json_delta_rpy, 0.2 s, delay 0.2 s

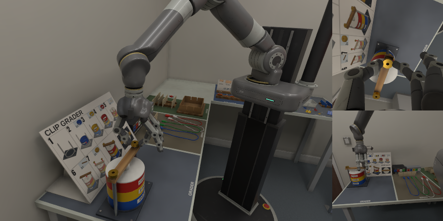R 659 -167 204, 0 0 -100, -70 72 0, 23, tips 0 -24 175, 30 94 176, 0 22 177, -30 94 176. Base. Camera 1002 323 601, -65 -64 -42, -72 69 5

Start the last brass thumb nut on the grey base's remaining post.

{"arm": {"position": {"x": 0.0, "y": 0.8, "z": -0.1}, "rotation": {"roll": 0.0, "pitch": 0.0, "yaw": -6.5}, "grip": 0.05}}
